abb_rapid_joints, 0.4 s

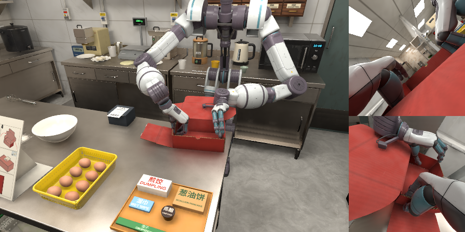R joints 71 32 -59 79 83 -80 -50, 710 -117 823, -14 -17 -98, 2 98 -18, 0, tips 19 46 153, 30 62 153, 6 66 152. L joints 50 33 -63 108 -40 -74 75, 742 106 877, 68 26 -69, -71 1 -70, 79, tips 22 -6 152, 30 -105 155, 6 -105 155. Torso joints 505. Base. Camera 1638 207 1464, -82 -30 -49, -33 94 -2
T_ROB_R: MoveAbsJ [71.4,32.0,-59.0,78.7,82.8,-79.5,-50.3], vmax, fine, tool0;
T_ROB_R: g_MoveTo 0.0;
T_ROB_R: Set_thumb [18.7,45.5,153.4];
T_ROB_R: Set_index [30.2,61.6,153.1];
T_ROB_R: Set_middle [6.0,66.0,152.5];
T_ROB_L: MoveAbsJ [49.8,33.2,-62.9,107.9,-40.1,-73.5,74.6], vmax, fine, tool0;
T_ROB_L: g_MoveTo 79.0;
T_ROB_L: Set_thumb [22.0,-5.6,152.5];
T_ROB_L: Set_index [30.0,-105.0,154.7];
T_ROB_L: Set_middle [6.3,-105.0,154.5];
Set_torso [504.7];
Set_base [0.0,0.0,0.0];

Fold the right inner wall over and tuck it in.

T_ROB_R: MoveAbsJ [71.0,31.7,-59.1,77.8,82.7,-79.3,-50.9], vmax, fine, tool0;
T_ROB_R: g_MoveTo 0.5;
T_ROB_R: Set_thumb [23.5,67.1,146.1];
T_ROB_R: Set_index [29.5,54.9,150.4];
T_ROB_R: Set_middle [5.8,61.6,151.3];
T_ROB_L: MoveAbsJ [50.0,33.4,-63.5,107.6,-40.4,-73.7,74.8], vmax, fine, tool0;
T_ROB_L: g_MoveTo 67.8;
T_ROB_L: Set_thumb [21.0,-12.6,153.4];
T_ROB_L: Set_index [30.0,-101.0,154.7];
T_ROB_L: Set_middle [6.3,-101.0,154.5];
Set_base [-0.1,0.0,0.0];
